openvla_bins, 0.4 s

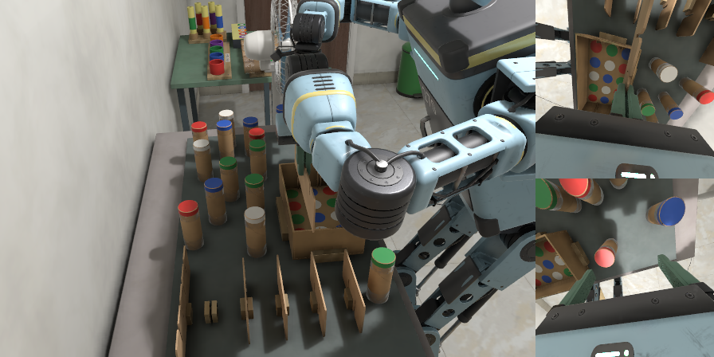R 108 -209 1266, 2 81 58, -1 -58 81, 110. L 75 -21 949, 2 82 57, -100 7 -6, 2. Base. Camera 752, -3 -81 -58

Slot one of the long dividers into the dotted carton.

128 128 128 128 128 128 255 175 110 177 128 128 128 0 128 128 128
